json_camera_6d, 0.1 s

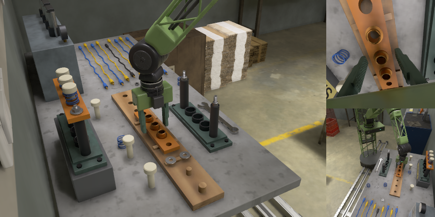R -26 57 958, 4 84 53, 90 -27 35, 64. Base. Camera 600, -4 -85 -53
{"arm": {"position": [-0.026, 0.057, 0.958], "rotation": [-0.443, -0.463, 0.768, 0.896, -0.269, 0.354], "gripper": 0.064}, "base": [0.000, 0.000, 0.000]}

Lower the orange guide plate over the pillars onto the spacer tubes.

{"arm": {"position": [-0.026, 0.061, 0.961], "rotation": [-0.442, -0.463, 0.768, 0.896, -0.269, 0.354], "gripper": 0.064}, "base": [0.000, 0.000, 0.000]}
